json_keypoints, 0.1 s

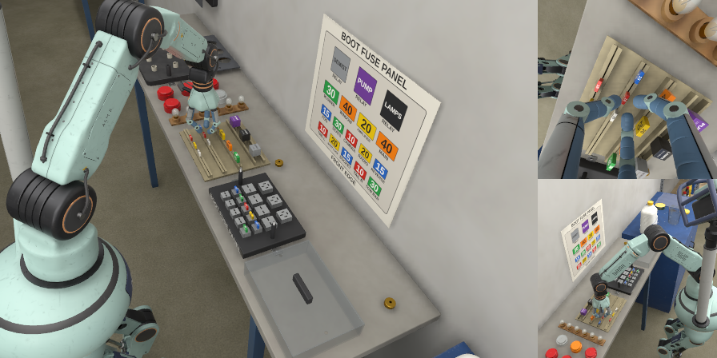R 415 363 933, 1 0 -100, 100 -1 1, 20, tips 0 -18 147, 15 9 146, -16 9 147. Base. Camera 61 -675 1753, 37 63 -69, 89 -44 7
{"arm": {"points": [413.3, 362.4, 1052.6, 394.5, 363.1, 932.4, 434.6, 362.5, 932.8], "thumb": [0.0, -18.2, 146.8], "index": [15.5, 8.8, 146.3], "middle": [-15.8, 9.1, 146.5]}, "base": [0.0, 0.0, 0.000]}

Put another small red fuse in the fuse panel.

{"arm": {"points": [413.3, 362.3, 1045.6, 394.5, 363.1, 925.4, 434.6, 362.5, 925.9], "thumb": [0.0, -18.0, 146.8], "index": [14.7, 8.1, 146.3], "middle": [-15.9, 9.2, 146.5]}, "base": [0.1, 0.0, 0.000]}
